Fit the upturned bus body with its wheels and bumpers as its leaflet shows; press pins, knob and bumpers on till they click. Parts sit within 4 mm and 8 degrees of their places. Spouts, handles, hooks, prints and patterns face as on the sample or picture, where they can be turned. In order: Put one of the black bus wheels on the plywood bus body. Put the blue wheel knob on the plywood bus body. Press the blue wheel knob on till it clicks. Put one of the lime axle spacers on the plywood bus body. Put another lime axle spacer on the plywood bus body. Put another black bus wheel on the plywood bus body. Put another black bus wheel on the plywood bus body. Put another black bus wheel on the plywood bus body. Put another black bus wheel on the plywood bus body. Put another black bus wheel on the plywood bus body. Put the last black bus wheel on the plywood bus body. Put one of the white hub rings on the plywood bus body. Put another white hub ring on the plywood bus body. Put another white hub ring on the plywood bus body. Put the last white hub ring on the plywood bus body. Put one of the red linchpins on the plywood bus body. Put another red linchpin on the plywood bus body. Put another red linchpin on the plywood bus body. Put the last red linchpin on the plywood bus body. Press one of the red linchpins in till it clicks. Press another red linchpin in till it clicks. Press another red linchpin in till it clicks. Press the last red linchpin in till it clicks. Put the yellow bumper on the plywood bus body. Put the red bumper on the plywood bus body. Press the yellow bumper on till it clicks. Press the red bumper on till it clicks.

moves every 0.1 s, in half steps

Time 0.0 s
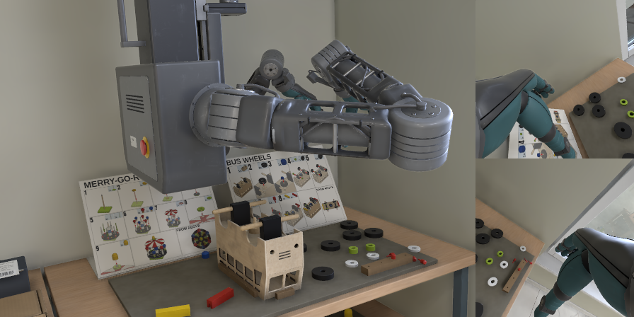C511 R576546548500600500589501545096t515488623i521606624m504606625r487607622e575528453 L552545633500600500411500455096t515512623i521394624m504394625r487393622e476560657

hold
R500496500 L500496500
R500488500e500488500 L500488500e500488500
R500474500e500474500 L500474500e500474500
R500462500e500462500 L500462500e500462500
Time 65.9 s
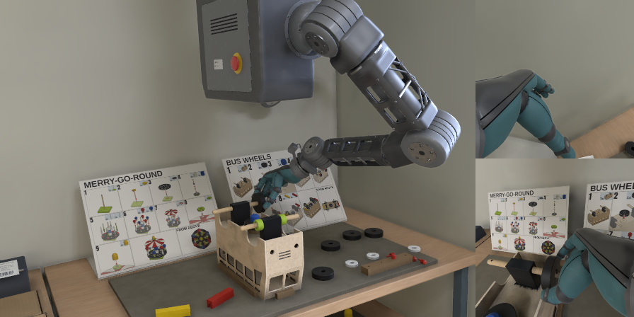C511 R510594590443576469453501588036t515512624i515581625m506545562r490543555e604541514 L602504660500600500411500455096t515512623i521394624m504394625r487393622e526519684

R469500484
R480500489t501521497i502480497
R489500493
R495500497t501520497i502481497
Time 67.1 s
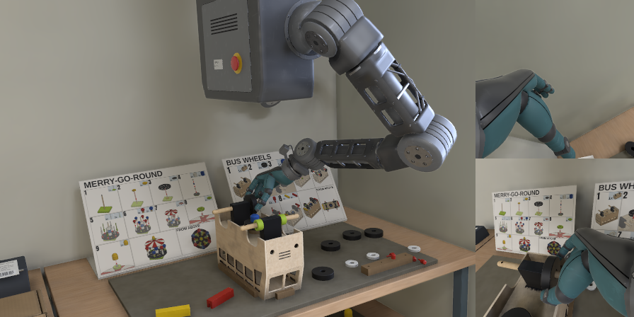C511 R505594588443576469453501588038t515511624i515582625m506545562r490543555e602543513 L602504660500600500411500455096t515512623i521394624m504394625r487393622e526519684

Rt500493500i500508500m500499503r500499502
Rt500493500m500498507r500498506
Rt500496500i500504500m500498507r500498508
Rm500499507r500498507
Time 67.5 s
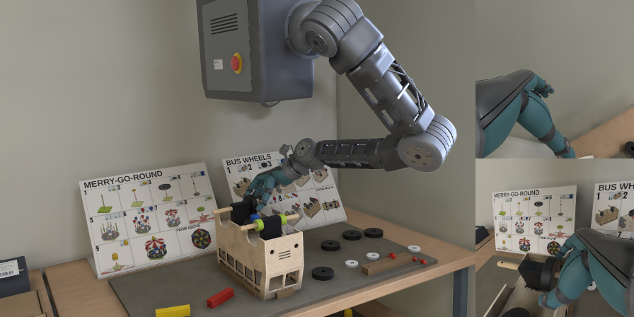C511 R505594588443576469453501588048t515504624i515590625m506543568r490541561e602543513 L602504660500600500411500455096t515512623i521394624m504394625r487393622e526519684

Rt500501500i500499500m500500505r500499505
Rm500500504r500500502
Rr500500503
hold
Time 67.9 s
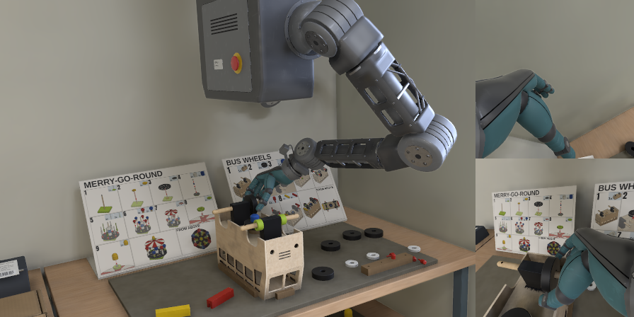C511 R505594588443576469453501588047t515505624i515589625m506543574r490540565e602543513 L602504660500600500411500455096t515512623i521394624m504394625r487393622e526519684

hold
R522490512t500498500i500502500r499500502
R547484526500502500500
R571494545500514500500e525480498
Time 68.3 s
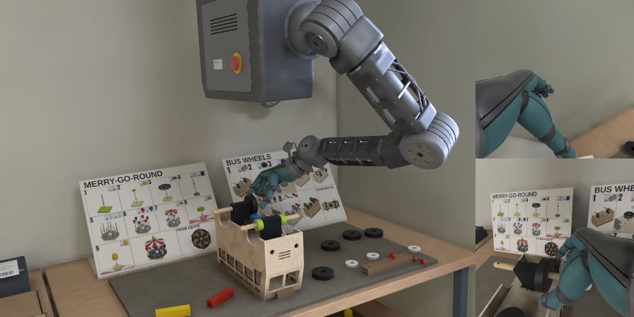C511 R510592590443576469454501589048t515503624i515590625m506543574r490540567e604541514 L602504660500600500411500455096t515512623i521394624m504394625r487393622e526519684

R579516555500528500500r500500499e516488487
R575536554500536500500
R566548550502540500500
R557552545502540500500
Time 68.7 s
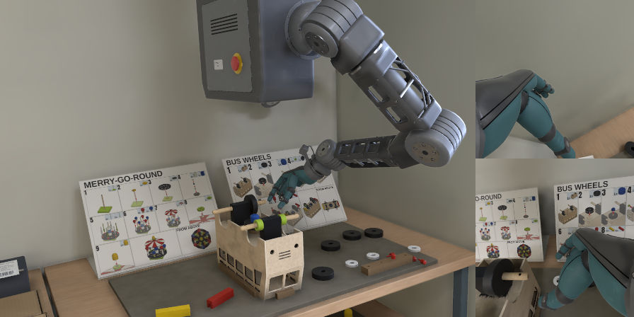C511 R524598602437576483475501597049t515503624i515591625m506543574r490540566e605541510 L603504660500600500411500455096t515512623i521394624m504394625r487393622e526519684

R551552542500540500500
R547552541500540498500
R543554542500542498500
R541558543502542499500
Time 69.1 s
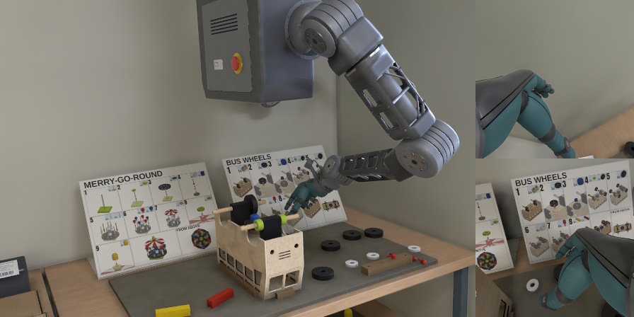C511 R534609611435576501503501600049t515503624i515591625m506543574r490540566e598546506 L603504660500600500411500455096t515512623i521394624m504394625r487393622e526519684

R540562545502540499500
R535570550502540499500
R524574553500538500500
R502564542500530500500
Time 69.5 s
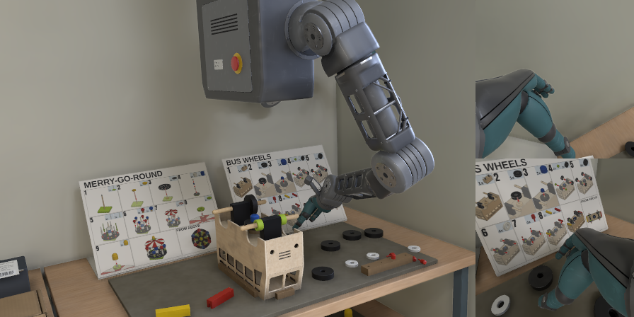C511 R541623622438576520531501595049t515503624i515591625m506543574r490540566e584554507 L602504660500600500411500455096t515512623i521394624m504394625r487393622e526519684

R491546529500520498500
R491524512500510498500
hold
hold
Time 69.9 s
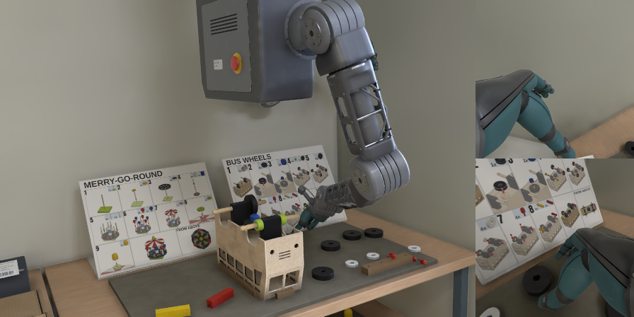C511 R540629626440576525539500592049t515503624i515591625m506543574r490540566e575557509 L602504660500600500411500455096t515512623i521394624m504394625r487393622e526519684

hold
R498500501
hold
R486506505
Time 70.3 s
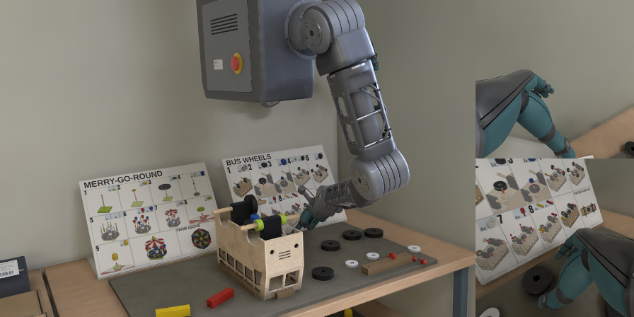C511 R540629626441576525539500592049t515503624i515591625m506543574r490540566e574557510 L602504660500600500411500455096t515512623i521394624m504394625r487393622e526519684

R466518514
R452528519
R459532516
R478528507
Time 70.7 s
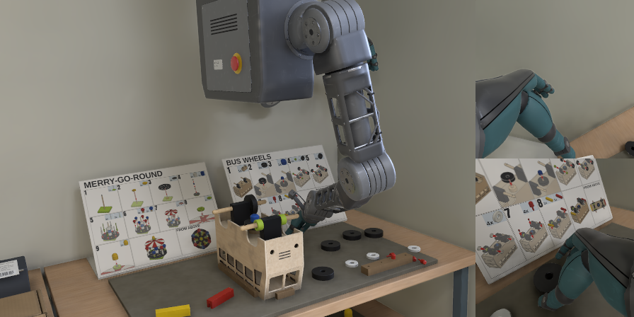C511 R532634629440576525539500592049t515503624i515591625m506543574r490540566e568559514 L602504660500600500411499455096t515512623i521394624m504394625r487393622e526519684

R493520502
R498510500
hold
hold
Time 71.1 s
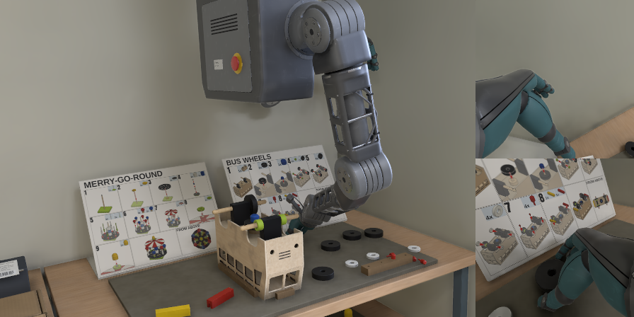C511 R532636629440576525539500592050t515502624i515591625m506543574r490540566e567559516 L603504660500600500411500455096t515512623i521394624m504394625r487393622e526519684

Rt499501500
Rt499507500i500494500
Rt500509501i501492501
Rt501528498i502474498m500500498r500500498
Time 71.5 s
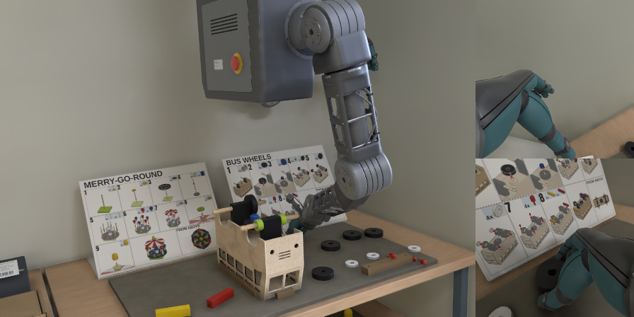C511 R531636629440576525539500592046t516505624i515588625m506543574r490540566e567559516 L602504660500600500411500455096t515512623i521394624m504394625r487393622e526519684

Rt502544491i504458491m500500497r500500497
Rt503546486i505456486m500500497
Rt503547484i505455483m500500497r500500497
R502504499t503544486i506457485m500500497r500500497
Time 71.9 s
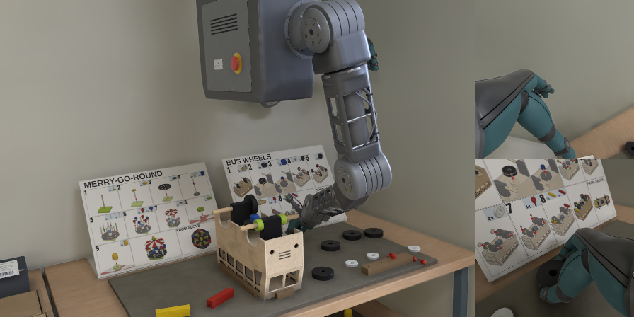C511 R531636630440576525539500592033t517514625i513581625m506543571r490540563e567559516 L602504660500600500411500455096t515512623i521394624m504394625r487393622e526519684

Rt501537490i506463490m500500497
Rt500527494i503470494m500500497r500501497
Rt498518497i499479497m500500497
R500498498t499510499i501488499m500500497r500501497
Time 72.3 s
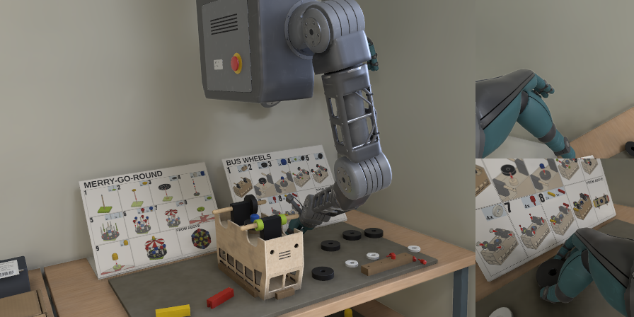C511 R531636629440576525539500592034t517514625i516582625m506543567r490541559e567559516 L602504660500600500411500455096t515512623i521394624m504394625r487393622e526519684

R500474500t498501500i500497500m500500497r500501497
R498442501500498498500t499500500i500499500m500501498r500501498
R495410503501494488500t500506500i500494500m500501502r500500502
R497392503500490477500t501517498i501484498m500500504e490502466
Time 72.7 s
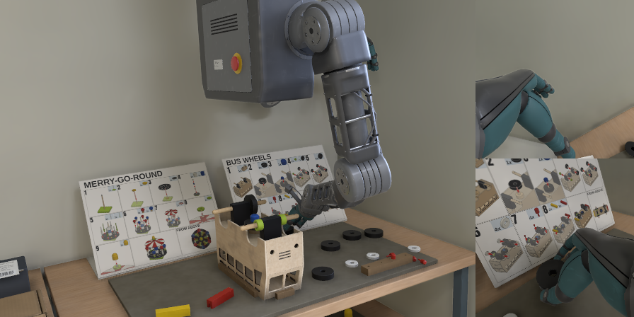C511 R531626630443578524537499593037t515511625i515582625m506544564r490542557e565559511 L603504660500600500411500455096t515512623i521394624m504394625r487393622e526519684

R498382501497486470500t503532493i503469493m500500503
R500382502498484467500t504546485i505456485m500500499r500501500
R492388498499482465500t504543487i505458487r500501498
R483396494497482464500t503538489i503462489m500500497
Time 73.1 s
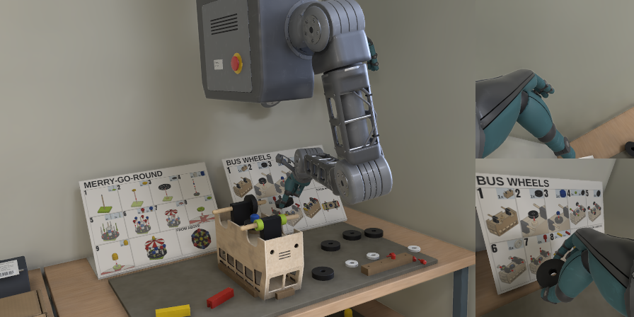C511 R531603629460590518526492596034t515514624i516581625m506544566r490542559e566559508 L603504660500600500411500455096t515512623i521394624m504394625r487393622e526519684

R470408480497484464500t503532492i502467492m500501498r500501498
R459422467497482464500t501525495i504474495m500501498r500501498
R446442453496482466500t500518498i504481498m500501498
R439456449496482466500t500513499i503486499e487502501
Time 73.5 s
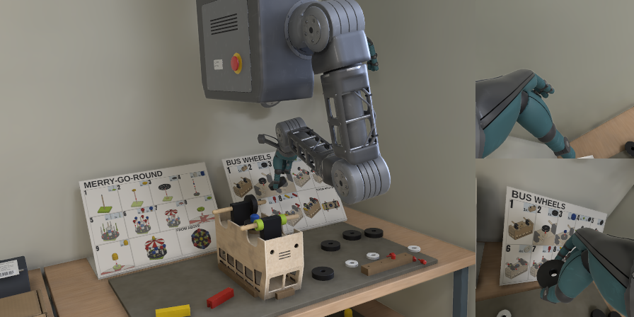C511 R525587623482598513512489599035t516513625i514581625m506545563r490543556e564560509 L602504660500600500411500455096t515512623i521394624m504394625r487393622e526519684

R434468444497484464500t499510499i502489499e484502498
R434476442497482464500t500509499i501492499
R432484442497482464500t500512499i500489499m500500501
R432490442497482464500t501519497i501481497m500499502r500499501
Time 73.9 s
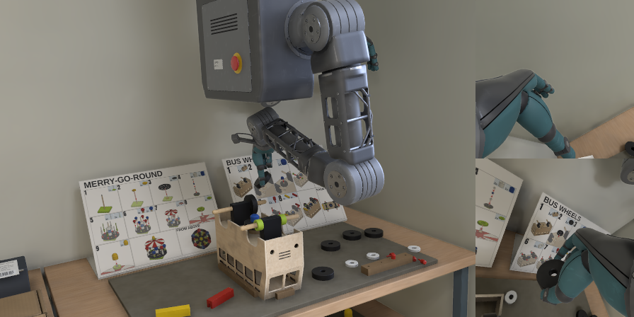C511 R512581611506599510497490599036t515512624i515582625m506545563r490543556e560560509 L603504660500600500411500455096t515512623i521394624m504394625r487393622e526519684

R432494442497482464500t502529494i503471494
R433496440496482466500t502533493i503468493m500500501
R431500439496484466500t502531493i503469493m500501499e469502507
R431502439499484465500t502528494i502472494r500501499e462502505
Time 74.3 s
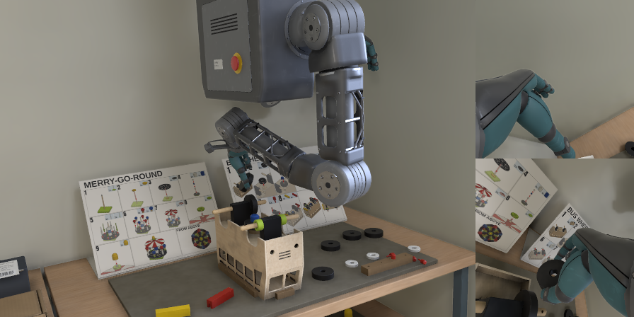C511 R499580599529595511483494598035t515513624i514581625m506545564r490542557e553561509 L602504660500600500411499455096t515512623i521394624m504394625r487393622e526519684

R431504439499482465500t502526495i503475495e439500478
R428504434497482464500t501522497i503478497m500500499e414492447
R425508429495482464500t501519498i503481498e404482430
R423510429497484464500t501516498i502484498e406474424
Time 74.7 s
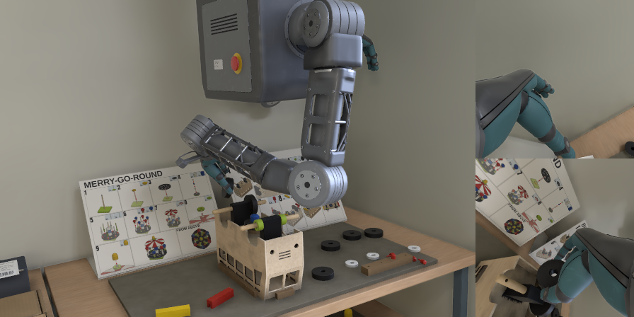C511 R486580586551585514470502596035t516513625i515581625m506545563r490543556e538559501 L602504660500600500411499455096t515512623i521394624m504394625r487393622e526519684

R422514426497482464500t500514498i501486498e412466426
R422520426496482466500t501517498i501483498e420462432
R441544442498484467500t501521497i502479497e448472462
R466566463500486469500t501525496i502476496
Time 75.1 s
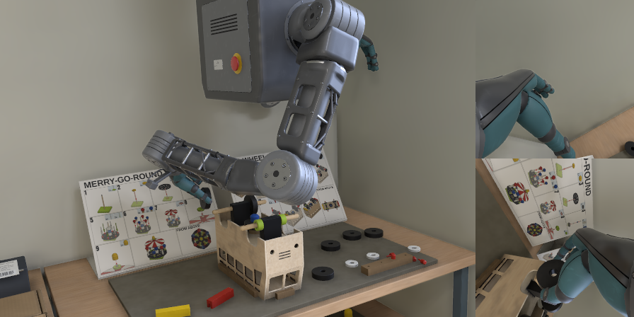C511 R471585571568571520461512591036t516513624i515581625m506545563r490543556e522552489 L602504660500600500411499455096t515512623i521394624m504394625r487393622e526519684

R499560489500488477500i502475496
R519540507499492487500t502525496
R520518509t502524496i503476496
hold
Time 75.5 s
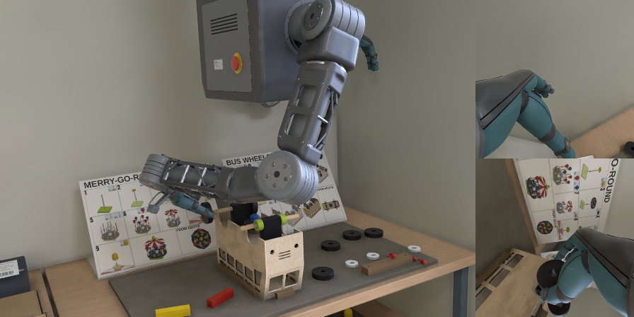C511 R473593571575562524457517589035t516513624i515581625m506545563r490543556e524553490 L603504660500600500411500455096t515512623i521394624m504394625r487393622e526519684

Rt501523496i502478496
R500500500498500500500
Rt501524496i501476496
R500500500500500500500
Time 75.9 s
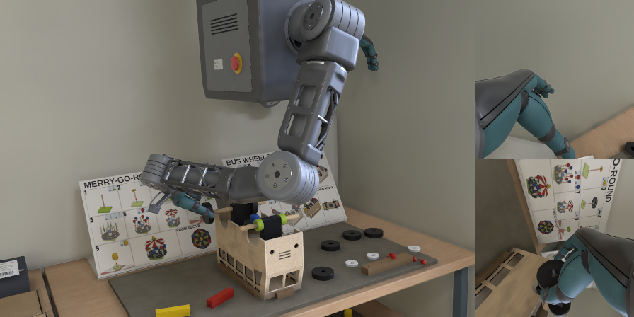C511 R473593571575562524457518589035t516513624i514581625m506545563r490543556e524553490 L602504660500600500411500455096t515512623i521394624m504394625r487393622e526519684

Rt501523496i502478496
R503502503500498500500
R506504508500496502500t501522497i503479497
R510504509
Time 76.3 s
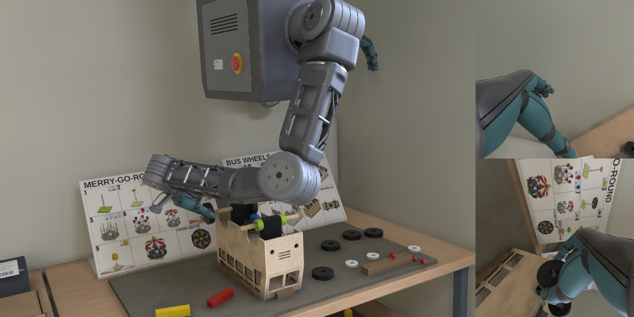C511 R474594572574563525455517588035t516513624i515581625m506545563r490543556e525554490 L602504660500600500411500455096t515512623i521394624m504394625r487393622e526519684

R515500508
R524498512
R531500516
R536500520
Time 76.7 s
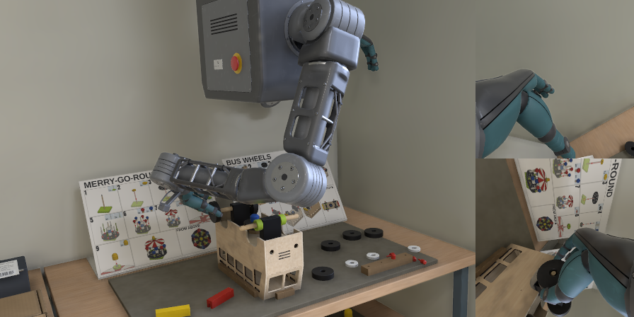C511 R479594575574563525455517588035t516513625i515581625m506545563r490543556e528554490 L602504660500600500411500455096t515512623i521394624m504394625r487393622e526519684

R536500520t501523496i501478496
R535500517
R533500517
R525500515e519506507
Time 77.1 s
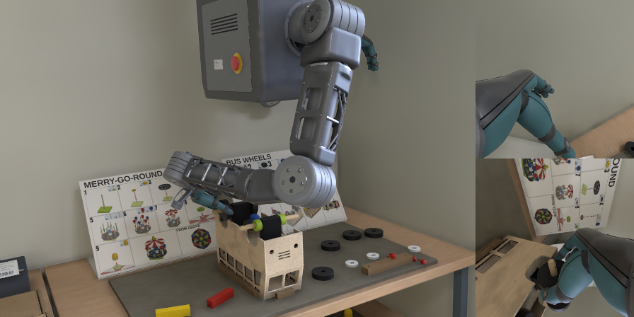C511 R486594578573563525455517588035t516513625i514581625m506545563r490543556e532556489 L602504660500600500411500455096t515512623i521394624m504394625r487393622e526519684

R516500510t501521497i503480497
R509500504
R504500501t500520497i502481498
Ri502481497
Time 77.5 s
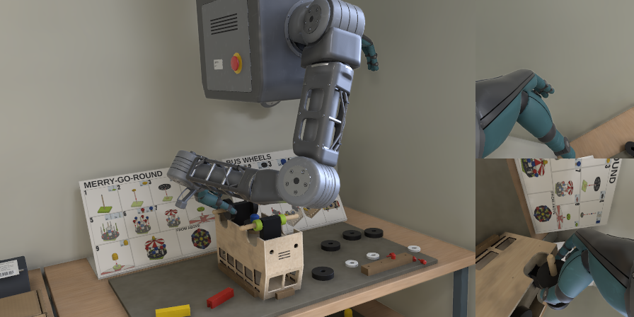C511 R487594579574563525455517588035t516513625i515581625m506545563r490543556e534556490 L602504660500600500411500455096t515512623i521394624m504394625r487393622e526519684

Rt501521497i502479497
Rt501522496i502478496
hold
Rt501517498i501483498
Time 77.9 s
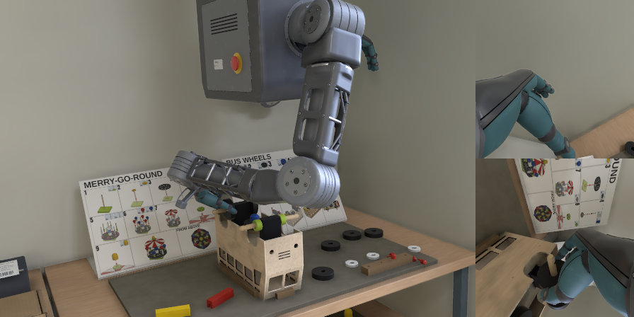C511 R487594579574563525455517588035t516513624i515581625m506545563r490543556e534556490 L602504660500600500411500455096t515512623i521394624m504394625r487393622e526519684

Rt500506500i501494500
Rt500499500i501501500
Rt500497500i500503500
Rt500495500i500505500
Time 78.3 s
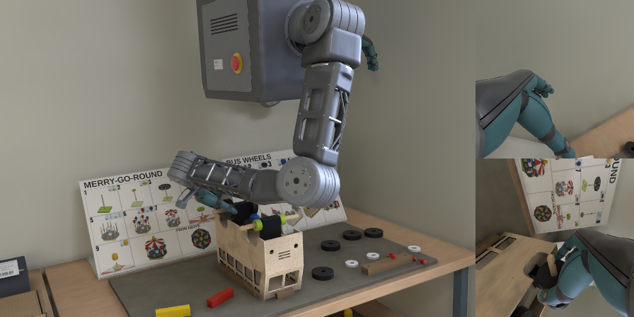C511 R487594579574563525455517588039t515510625i515583625m506545563r490543556e534556490 L602504660500600500411500455096t515512623i521394624m504394625r487393622e526519684

Rt500492500i500508500m500499505r500498504
Rt500494500i500506500m500498507r500497506
Rt500497500i500503500m500499508r500498507
Rm500500506r500499506
